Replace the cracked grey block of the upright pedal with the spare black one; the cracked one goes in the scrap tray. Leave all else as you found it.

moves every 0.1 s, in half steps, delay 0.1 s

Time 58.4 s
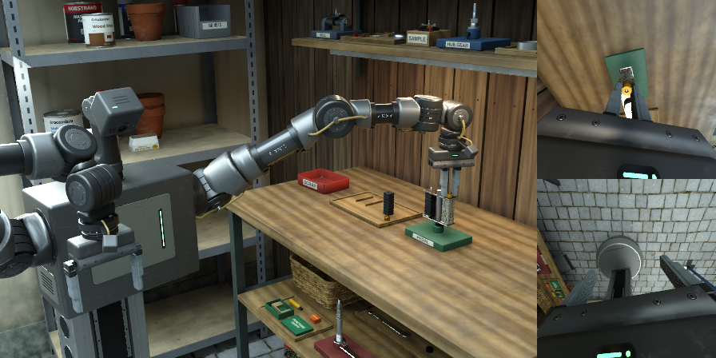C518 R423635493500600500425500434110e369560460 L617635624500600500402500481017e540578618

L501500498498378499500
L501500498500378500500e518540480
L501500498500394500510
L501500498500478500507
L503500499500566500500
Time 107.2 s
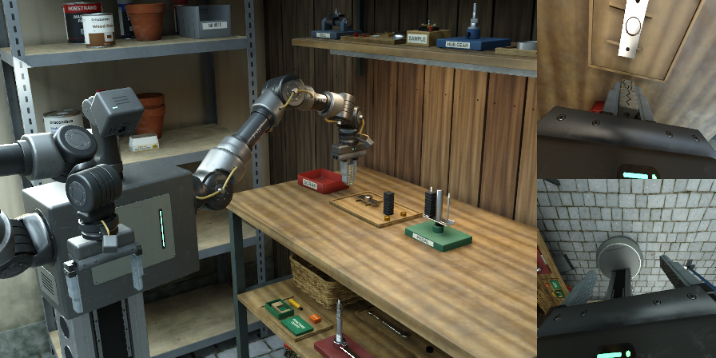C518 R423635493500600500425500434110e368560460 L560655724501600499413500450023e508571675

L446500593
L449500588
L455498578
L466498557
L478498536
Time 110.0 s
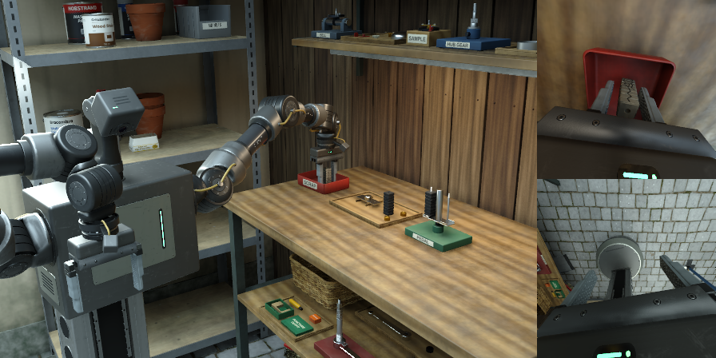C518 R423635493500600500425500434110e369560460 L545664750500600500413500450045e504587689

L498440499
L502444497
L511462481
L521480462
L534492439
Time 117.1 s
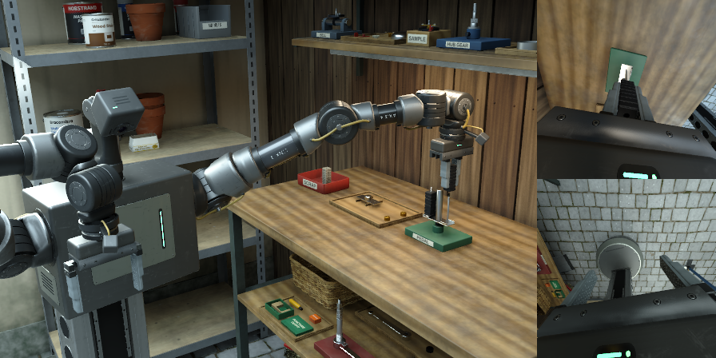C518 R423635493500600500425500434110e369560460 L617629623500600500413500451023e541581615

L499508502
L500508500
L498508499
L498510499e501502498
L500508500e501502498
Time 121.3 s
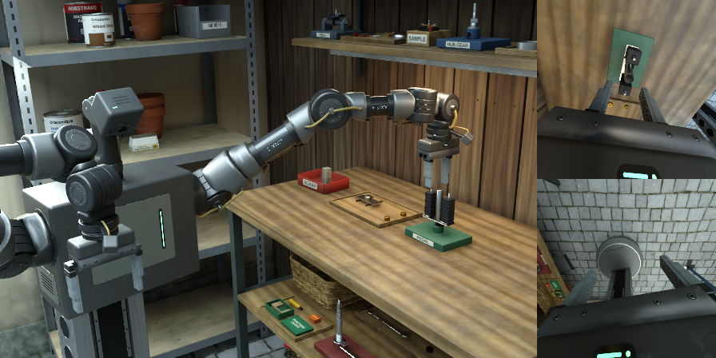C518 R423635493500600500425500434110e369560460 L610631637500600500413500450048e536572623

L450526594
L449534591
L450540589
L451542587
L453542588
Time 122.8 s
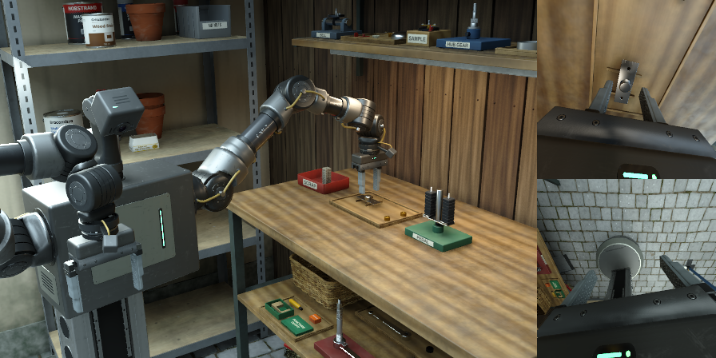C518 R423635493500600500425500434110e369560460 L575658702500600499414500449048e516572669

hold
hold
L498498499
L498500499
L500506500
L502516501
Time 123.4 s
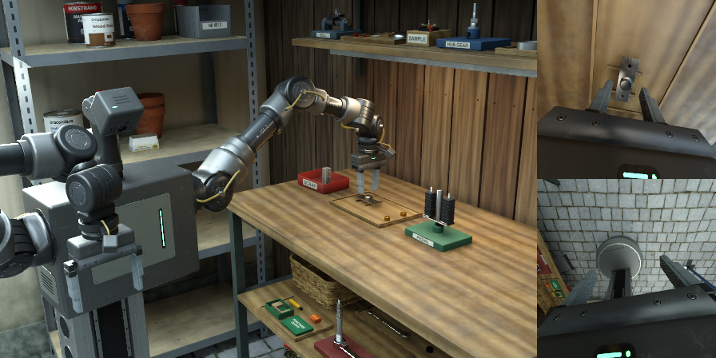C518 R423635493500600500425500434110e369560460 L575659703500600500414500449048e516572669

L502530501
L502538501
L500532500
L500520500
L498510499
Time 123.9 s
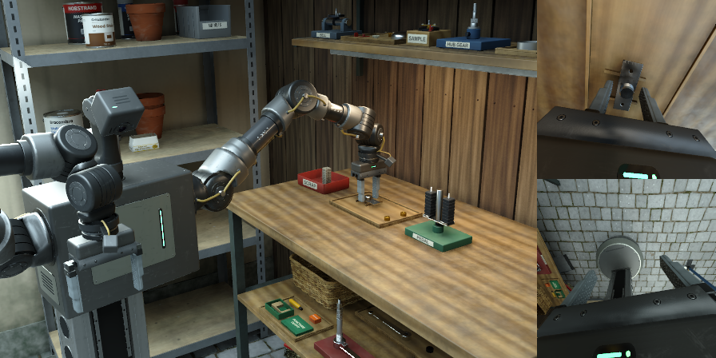C518 R423635493500600500425500434110e369560460 L575666703500600499414500449048e517576671

hold
hold
L500500500502500501460
L500500500502500501460
L500500500500500500460
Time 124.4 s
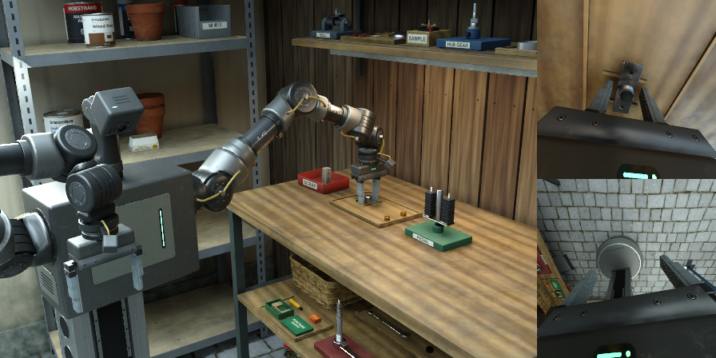C518 R423635493500600500425500434110e369560460 L575667703500600500414500449045e517576671

L500500500498500499469
hold
hold
L500488500
L502476497
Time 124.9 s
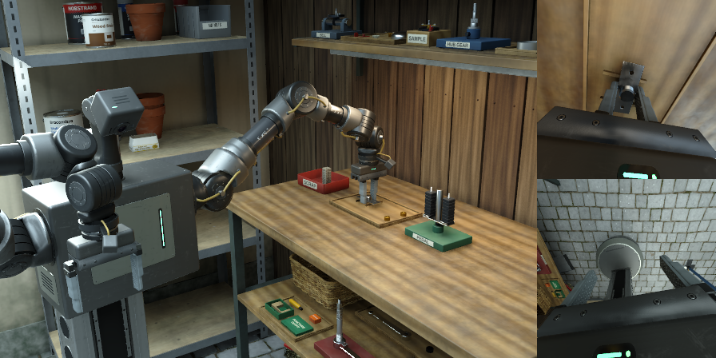C518 R423635493500600500425500434110e369560460 L575667703500600500414500449031e517576671

L510466483
L517462466
L528456445
L537454429
L541450422
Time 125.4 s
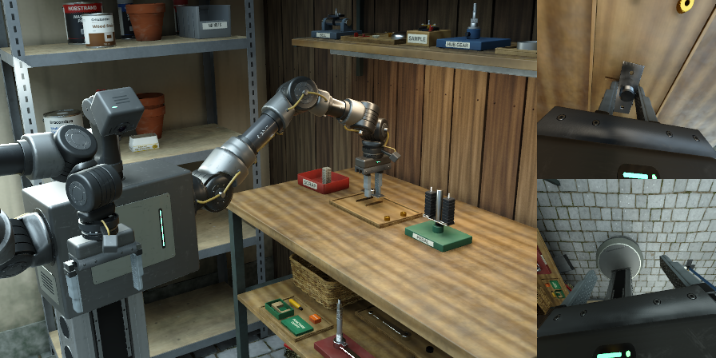C518 R423635493500600500425500434110e369560460 L579659696500600500414500449031e518572666

L540450419500500500500
L542448420
L541450422
L541452422
L541450422
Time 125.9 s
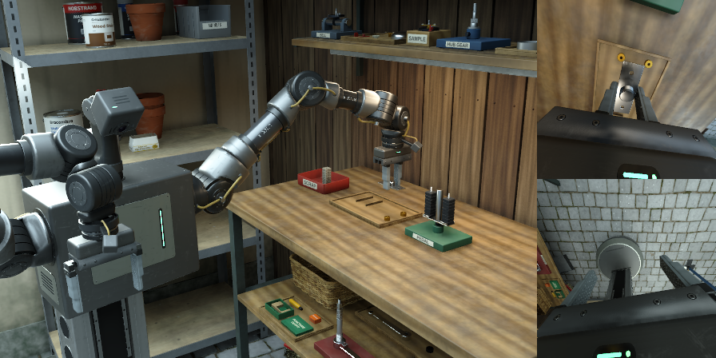C518 R423635493500600500425500434110e369560460 L590646675500600500414500449031e523566651

L539450421500502500500
L540452419
L544462417
L545472415
L545484415
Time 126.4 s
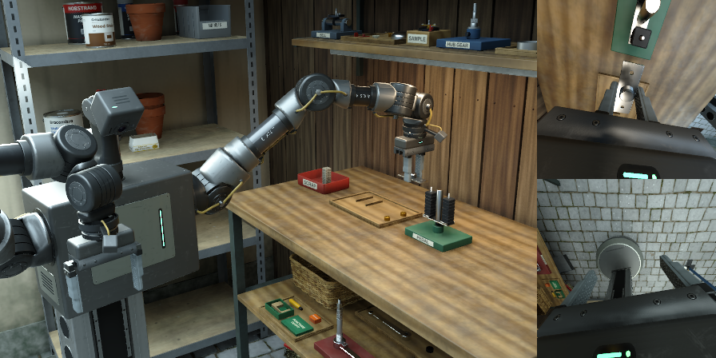C518 R423635493500600500425500434110e369560460 L601633653500600501413500450031e529566634

L545492415e536536444
L538498427e532538451
L531500444
L518504467
L508508486
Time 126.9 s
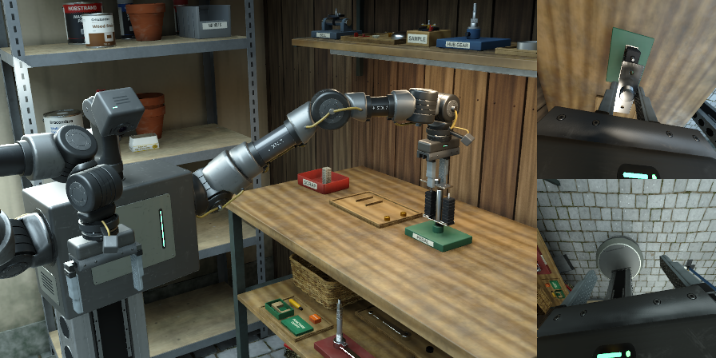C518 R423635493500600500425500434110e369560460 L612632632500600501413500450031e538574620

hold
hold
hold
hold
L498504499
L500508500
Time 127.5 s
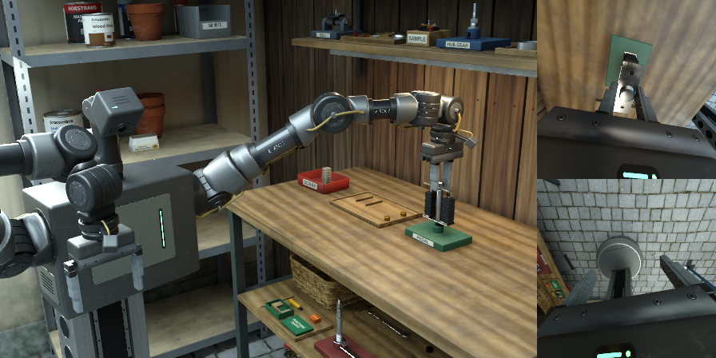C518 R423635493500600500425500434110e369560460 L613633630500600500413500450031e538575620

L499510502
L499510502
L498510499
L498510499
L498510499
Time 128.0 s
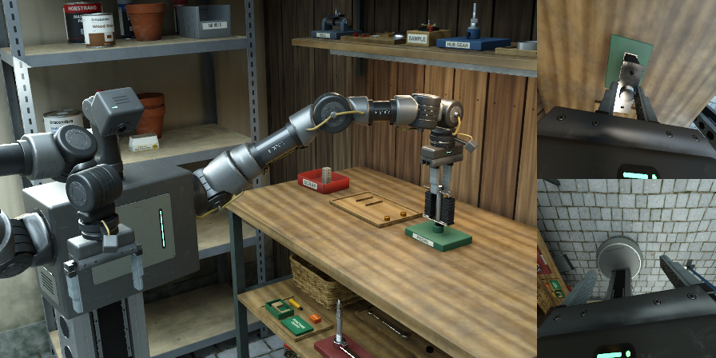C518 R423635493500600500425500434110e369560460 L613635631500600500413500450031e538575620

L498508499
L498508499
L498508499
hold
hold
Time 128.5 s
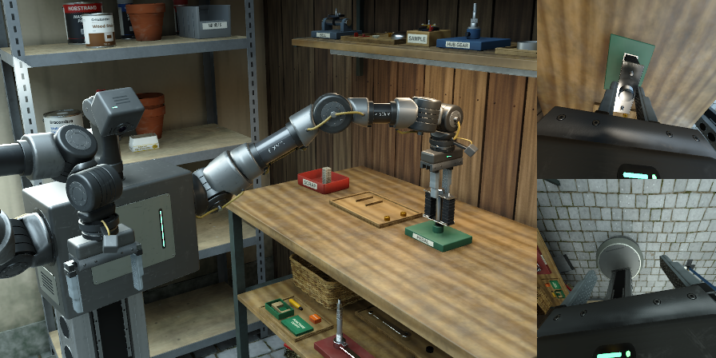C518 R423635493500600500425500434110e369560460 L613638630500600500413500450031e538576621

L497500501
hold
L498500499500500500512
hold
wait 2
L501498503
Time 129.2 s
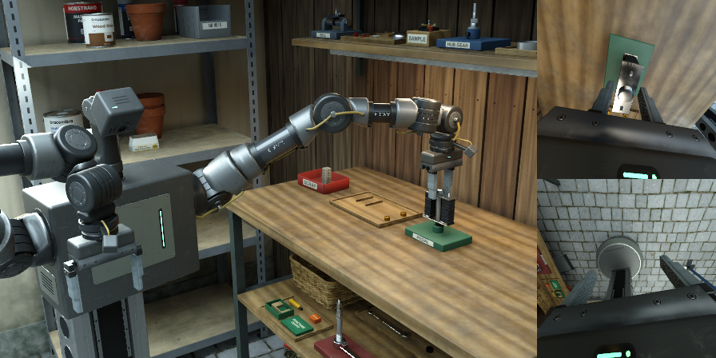C518 R423635493500600500425500434110e369560460 L613639630500600500413500450043e538576621

L501492503
L500486500
L498476499
L498470499
L500472500
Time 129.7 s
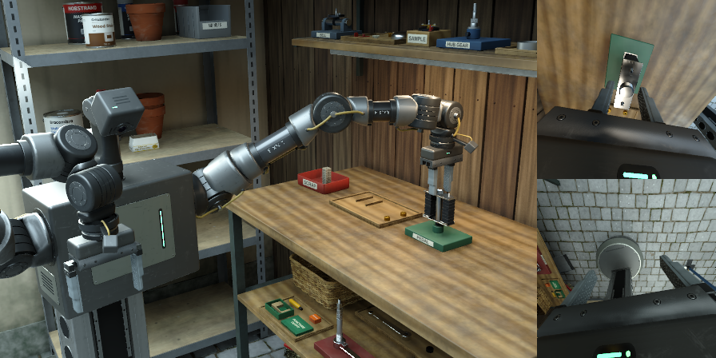C518 R423635493500600500425500434110e369560460 L613635631500600500413500450043e538575620

L500482500
L500492500
hold
hold
L498500499500500500460
L498500499500500500460
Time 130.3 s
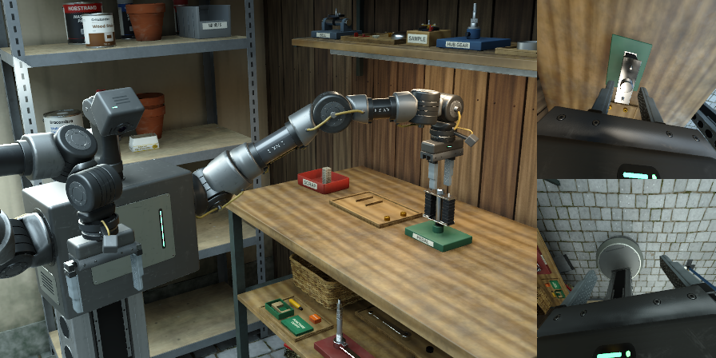C518 R423635493500600500425500434110e369560460 L613631631500600500413500450043e538575619

L500498500500500500460
L500498500500500500470
hold
hold
hold
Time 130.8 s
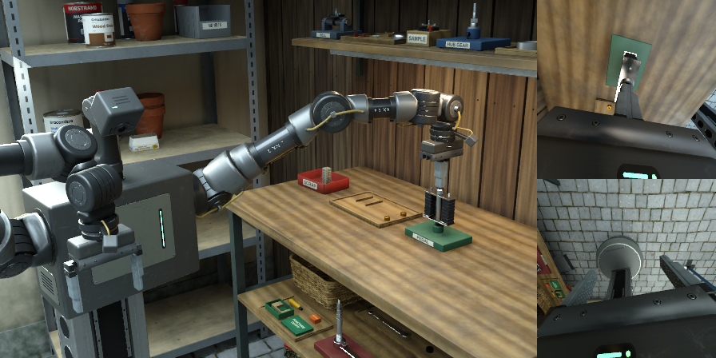C518 R423635493500600500425500434110e369560460 L613631630500600500413500450000e538575619

hold
L500506500
L500512500
L500516500
L500518500
L500524500
L500530500499500502500
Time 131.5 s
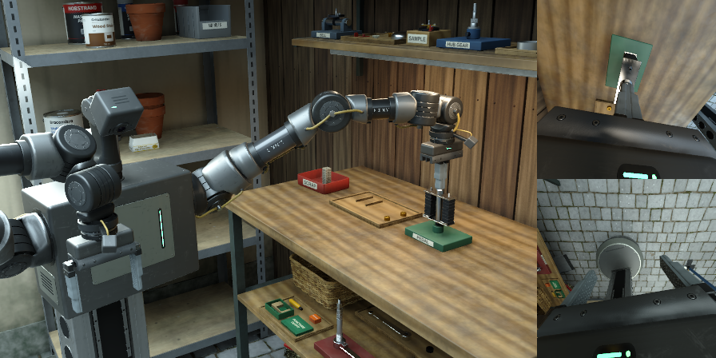C518 R423635493500600500425500434110e369560460 L613633630501600500413501450000e538575620

hold
hold
hold
L499518502
L499506502500500504510
L497494510498500503508
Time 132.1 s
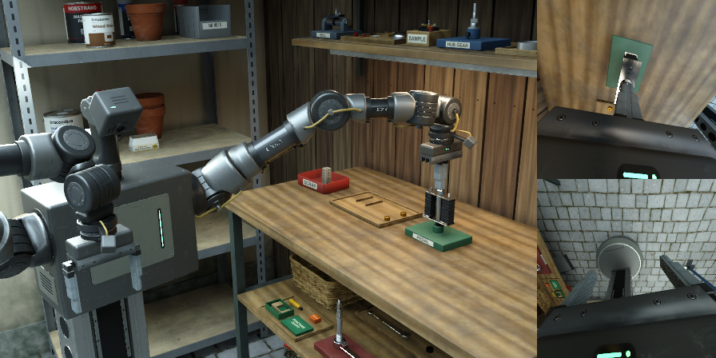C518 R423635493500600500425500434110e369560460 L613633630502600501413502450000e538574620

L492484523499500502522
L480484548
L471496569500500500528
L467518580
L468540583
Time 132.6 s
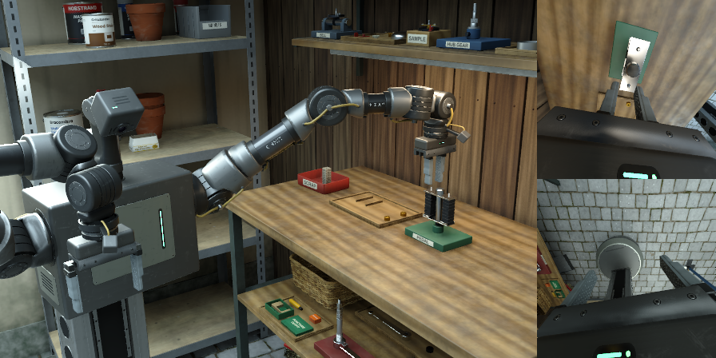C518 R423635493500600500425500434110e369560460 L609631640501600500413501450035e535571625

L472560576
L475572569
L476576564e498522556
L475576562
L477570558
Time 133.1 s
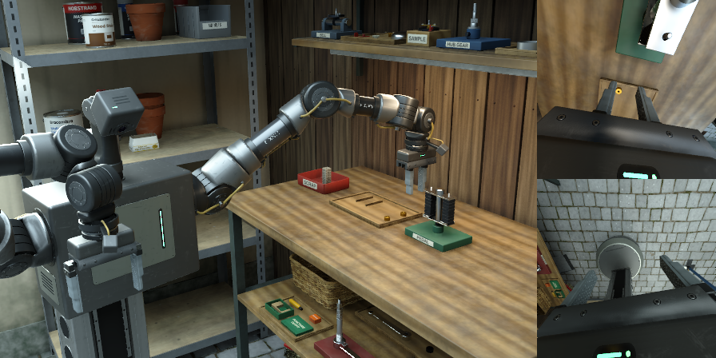C518 R423635493500600500425500434110e369560460 L602647660501600500413500450035e532572641

L481562551
L485544535
L490528522
L497510510
hold
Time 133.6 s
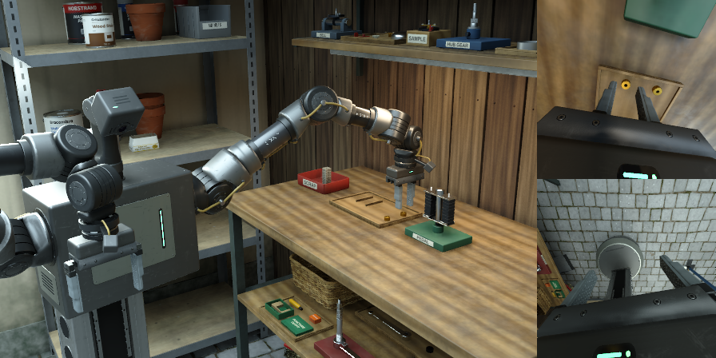C518 R423635493500600500425500434110e369560460 L598661672500600500413500450035e531577651

hold
L500510500
L500522500
L500528500
L500524500
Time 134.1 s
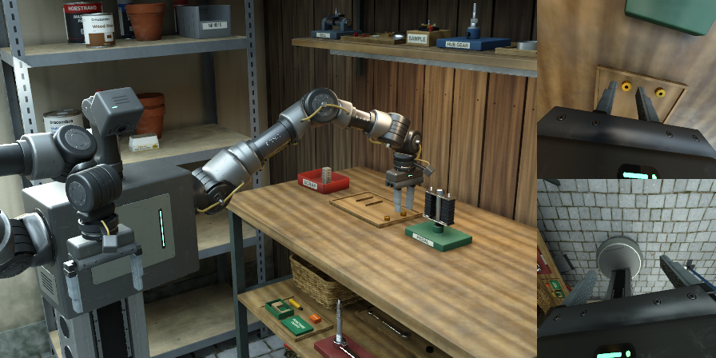C518 R423635493500600500425500434110e369560460 L598665672500600500413501450035e532578652

L498514499
L498506499
hold
hold
L500500500500500500466
hold
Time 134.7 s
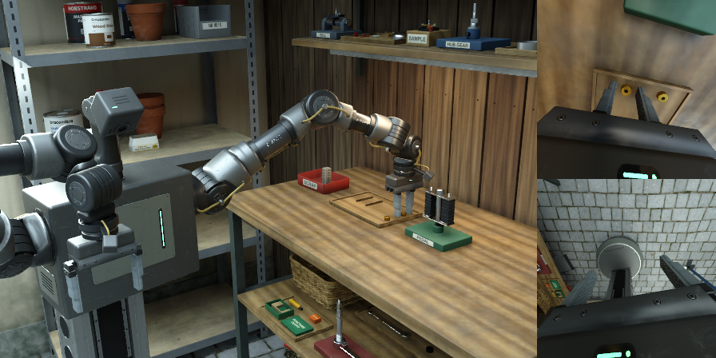C518 R423635493500600500425500434110e369560460 L597668672500600500413501450035e532580653

hold
hold
hold
hold
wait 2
L500488500
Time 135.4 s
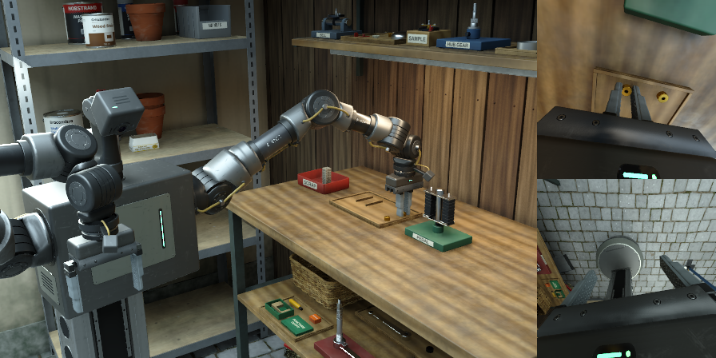C518 R423635493500600500425500434110e369560460 L597668672500600500413500450017e532580653

L501474498
L504460489
L509450475
L515438460
L520428447
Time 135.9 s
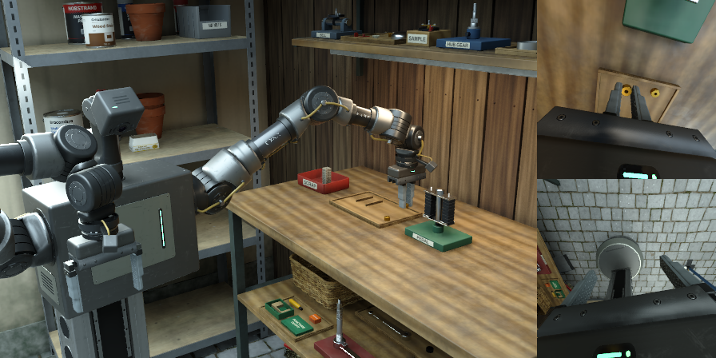C518 R423635493500600500425500434110e369560460 L599658668500600500413501450017e532576650

L523424442
L524424440
L525426438
L526428437
L528440429
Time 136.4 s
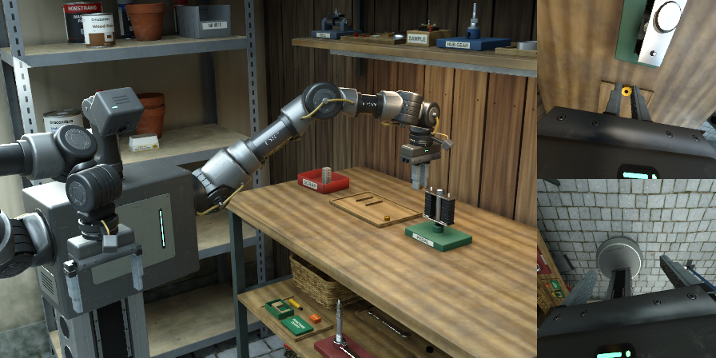C518 R423635493500600500425500434110e369560460 L605638652500600500413501450017e533571636

L533456420
L536476415e530534441
L537492413e531542444
L531500423
L523500442
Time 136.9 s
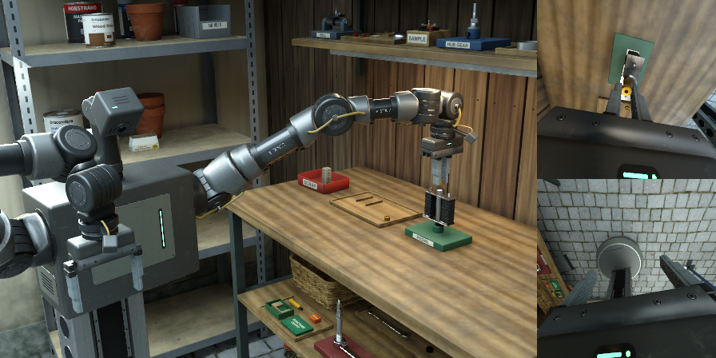C518 R423635493500600500425500434110e369560460 L614630630500600501413500450017e539576619

L513502464
L507506483
hold
hold
hold
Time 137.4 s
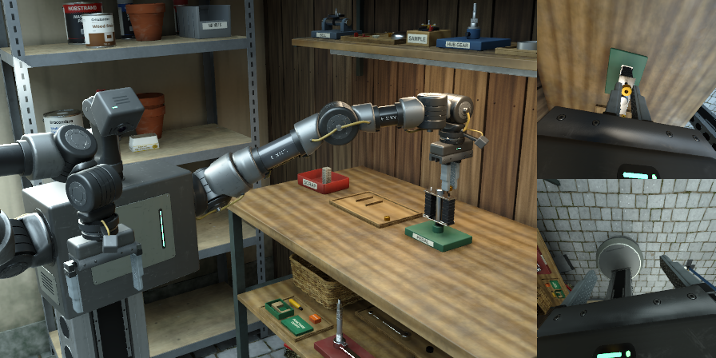C518 R423635493500600500425500434110e369560460 L617631623500600500413501450017e542581614

hold
L500502500
L500506500
L500510500
L500510500
L500508500
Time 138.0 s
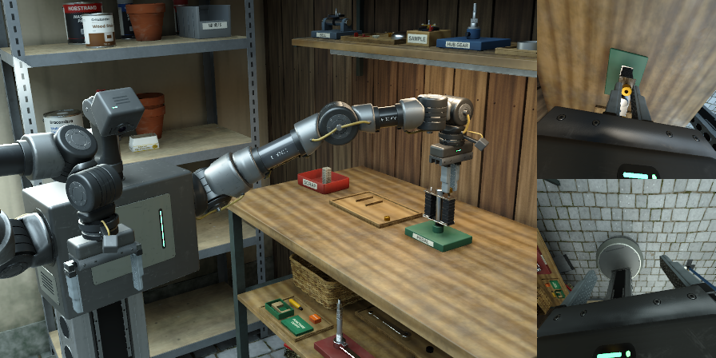C518 R423635493500600500425500434110e369560460 L617633623500600500413500450017e542581615

L500508500
L500508500
L497508501
L497506501
L498502499499500502500
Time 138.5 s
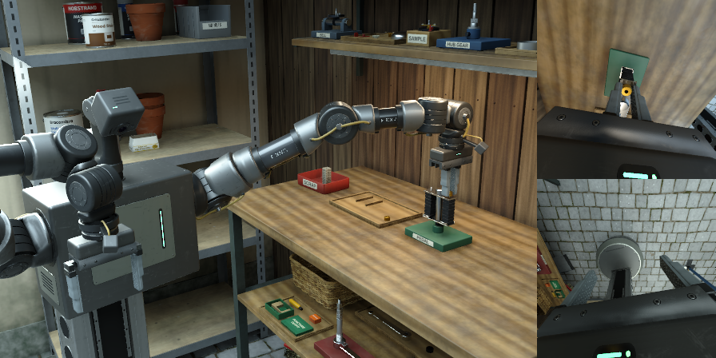C518 R423635493500600500425500434110e369560460 L617635623501600500413501450017e542581615

L497498501
L497498501500500500500
hold
hold
hold
hold
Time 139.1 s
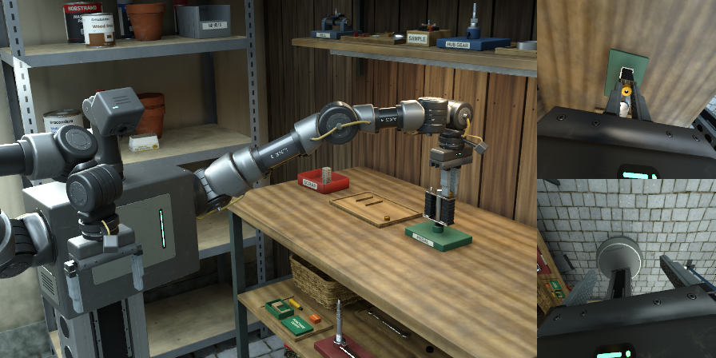C518 R423635493500600500425500434110e369560460 L617635623500600500413500450017e542581615

L500498500500548500500
L500498500500598500500
L500498500500618500500
L499498502502604501510
L499498502500522500507
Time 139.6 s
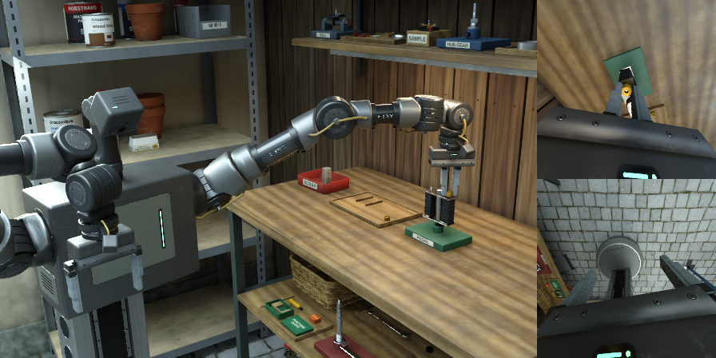C518 R423635493500600500425500434110e369560460 L617635623500600500401500515017e540578618

L500498500500432500500
L500498500500388500500e512522482
L500500500500380500500
L500500500500380500500
L500500500502382501500
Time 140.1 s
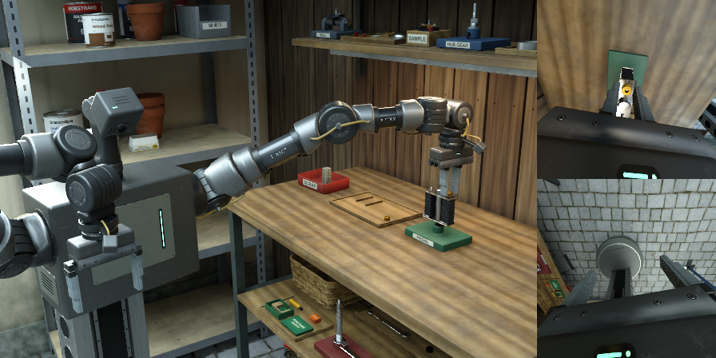C518 R423635493500600500425500434110e369560460 L617635624500600500415500447024e541581616

L500500500502382501500
L498500499500398500476e510524490
L500500500500482500500
L500500500500570500500
L499498502500612500500
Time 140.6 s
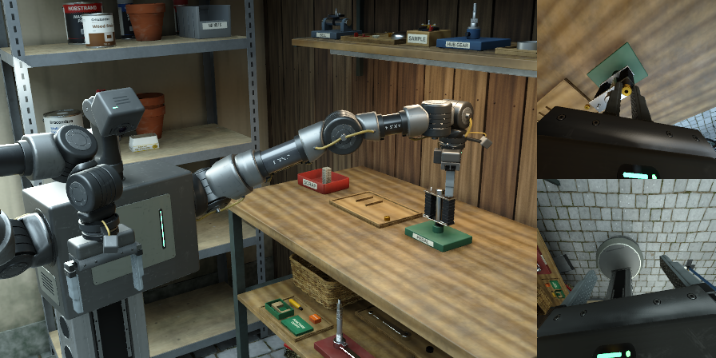C518 R423635493500600500425500434110e369560460 L617635623500600500460500408017e544587613

L499498502500620500500
L499498502500622500500
L500498500500622500500
L500498500500622500500
L500498500500604500510
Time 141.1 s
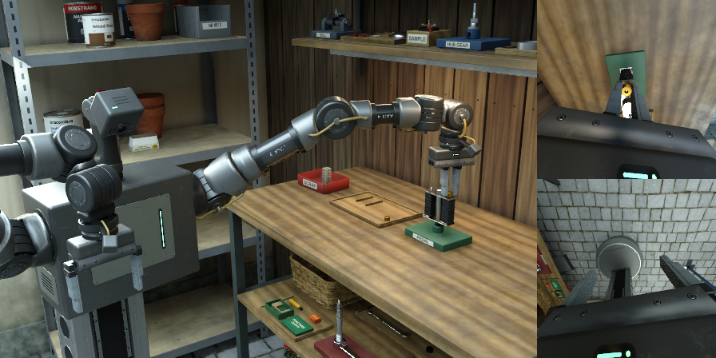C518 R423635493500600500425500434110e369560460 L617635623500600500400500493017e540578618

L499498502500524500507
L499498502500436500500
L500500500500392500500
L501500498500382500500e512520479
L500500500500380500500
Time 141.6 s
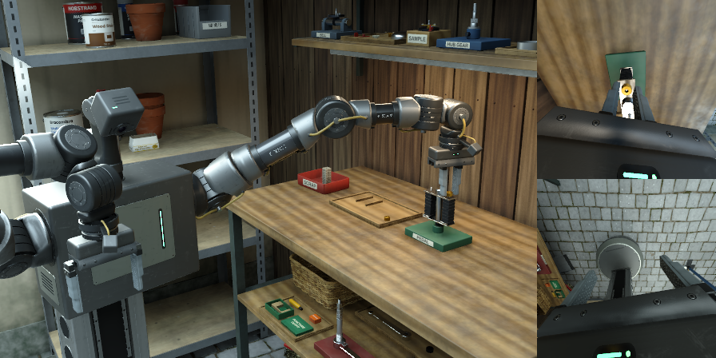C518 R423635493500600500425500434110e369560460 L617635624500600500405500469024e540578618

L500500500502380501500
L499500502502382501500
L500500500500398500476e516538484
L498500499500480500500
L498500499500570500500
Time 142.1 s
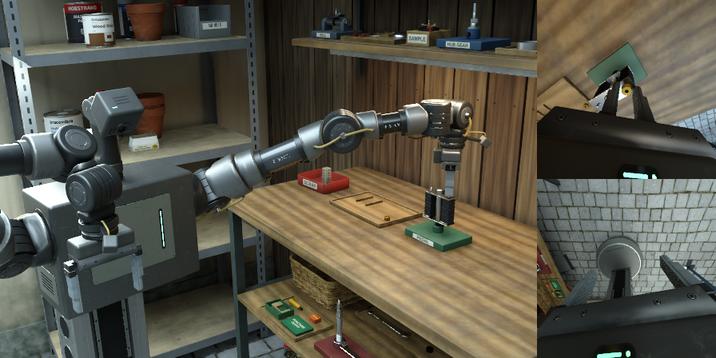C518 R423635493500600500425500434110e369560460 L617635623500600500474500404018e544586613

L499500502500612500500
L499500502500620500500
L499500502502622501500
L500500500500622500500
L500500500500620500500
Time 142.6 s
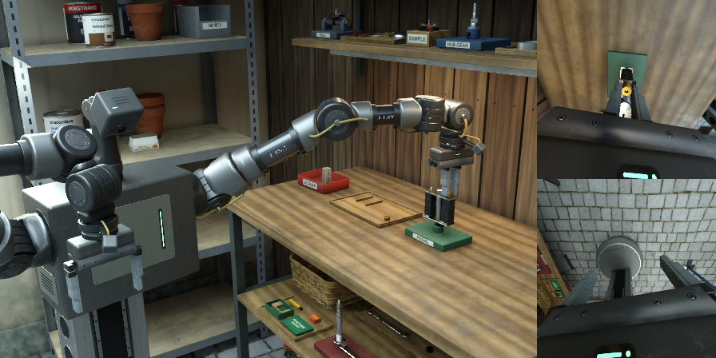C518 R423635493500600500425500434110e368560460 L617635623500600500404500472017e540579617

L500500500500604500510
L499500502500520500507
L500500500500430500500
L501498498500390500500e508512482
L500498500500382500500
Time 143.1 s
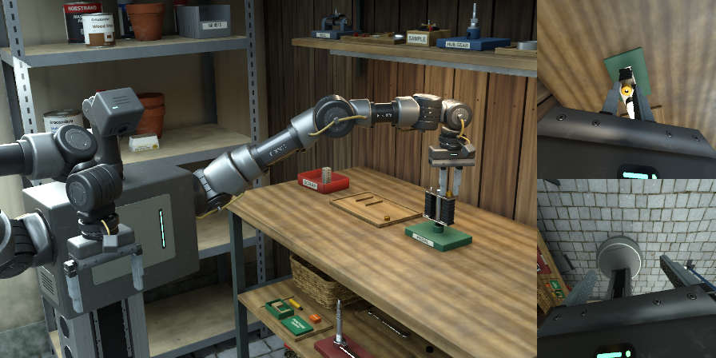C518 R423635493500600500425500434110e369560460 L617635623500600500400500490024e540578619

L500500500500380500500
L499502502502382501500e516532479
L499500502502382501500
L499500497500398500476
L498500499500482500500e505508496
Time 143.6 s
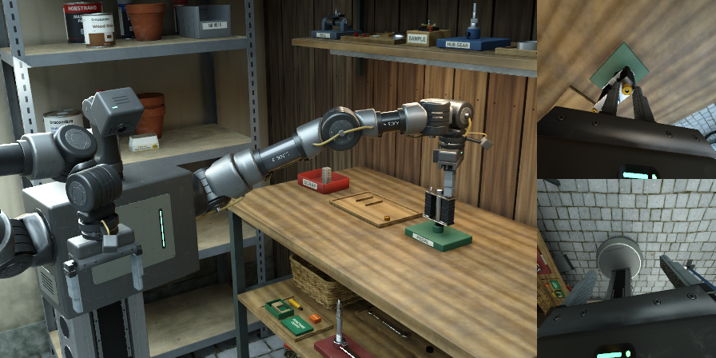C518 R423635493500600500425500434110e369560460 L617635624500600500464500407024e543585614

L499500502500568500500
L499498502500610500500
L500498500500622500500
L500498500500622500500
L500498500500622500500
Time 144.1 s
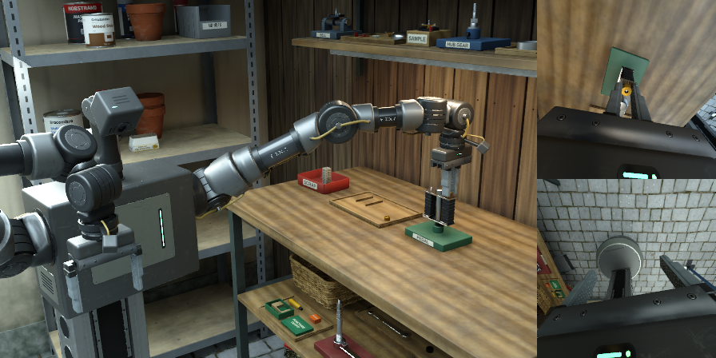C518 R423635493500600500425500434110e369560460 L617635623500600500412500452017e541581616

L499498502500620500500
L499498502500602500510
L500498500500520500508
L500498500500432500500
L500498500500388500500e507512483
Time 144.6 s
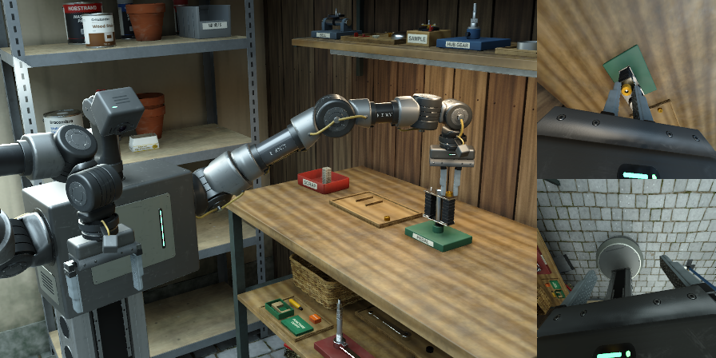C518 R423635493500600500425500434110e369560460 L617635623500600500401500512025e540577619

L500500500500382500500
L500502500500382500500
L500500500502382501500e516532479
L499500502502380501500
L500500500500398500476e516538484
